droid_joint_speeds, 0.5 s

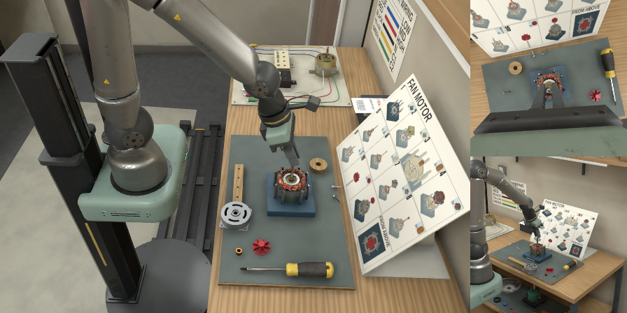R joints -25 -2 -31 134 -3 25 3, 439 -50 158, 37 -5 -93, -12 -99 0, 12. Torso joints 470. Base. Camera 342 -717 802, -5 72 -69, 100 5 -2

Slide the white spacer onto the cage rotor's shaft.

[0.09, 0.23, 0.04, 0.11, 0.41, -0.30, -0.38, 0.91, 0.000, 0.000, 0.000, 0.000]
